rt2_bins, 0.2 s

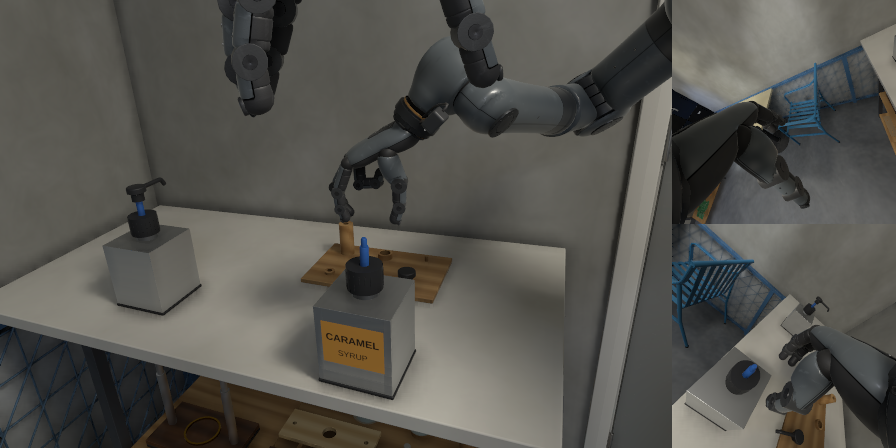R 508 -317 1048, 2 -1 -100, 89 -45 3, 56, tips 17 10 124, 27 82 125, 6 83 125, -13 41 66. L 571 88 1291, 0 0 -100, -100 0 0, 96, tips 17 13 122, 29 -106 123, 6 -107 125, -18 -107 121. Base. Camera 620 357 1322, -8 -92 -39, -99 12 -6

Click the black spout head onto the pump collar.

0 114 100 111 128 128 123 107 128 129 128 128 128 128 128 128 128 128 128 128 128 128 128 128 128 128 0 128 128 128 128 128 128 128 128 128 128 128 128 128 128 128
